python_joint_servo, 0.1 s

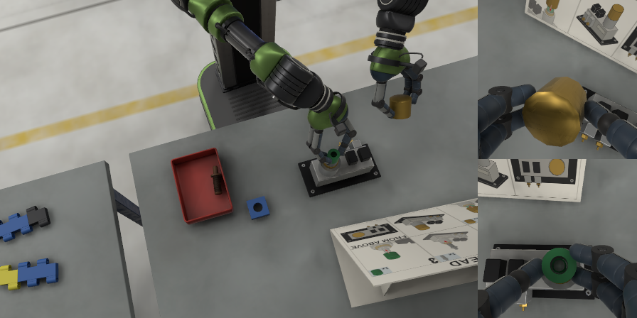R joints -19 8 90 34 -59 87, 614 -1 157, 56 2 -83, 3 -100 0, 20, tips 0 -19 145, 12 19 147, -12 18 146. L joints -5 -5 113 27 -62 97, 574 170 212, 58 20 -79, 33 -95 0, 41, tips 0 31 145, 12 -27 145, -12 -28 145. Torso joints 808. Base. Camera 868 -265 1044, -34 5 -94, 33 94 -6
right.servo_j([-0.339, 0.141, 1.565, 0.598, -1.034, 1.522])
right.gripper.move(0.020)
right.move_thumb(0.000, -0.019, 0.145)
right.move_index(0.012, 0.019, 0.147)
right.move_middle(-0.012, 0.018, 0.146)
left.servo_j([-0.086, -0.094, 1.969, 0.469, -1.074, 1.690])
left.gripper.move(0.041)
left.move_thumb(0.000, 0.031, 0.145)
left.move_index(0.012, -0.027, 0.145)
left.move_middle(-0.012, -0.028, 0.145)
torso.move(0.808)
base.move(0.000, 0.000, 0.000)

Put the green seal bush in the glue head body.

right.servo_j([-0.340, 0.141, 1.558, 0.601, -1.028, 1.518])
right.gripper.move(0.005)
right.move_thumb(0.000, -0.008, 0.142)
right.move_index(0.012, 0.009, 0.144)
right.move_middle(-0.012, 0.011, 0.144)
left.servo_j([-0.086, -0.094, 1.971, 0.469, -1.075, 1.691])
left.gripper.move(0.027)
left.move_thumb(0.000, -0.004, 0.131)
left.move_index(0.012, -0.003, 0.137)
left.move_middle(-0.012, -0.002, 0.136)
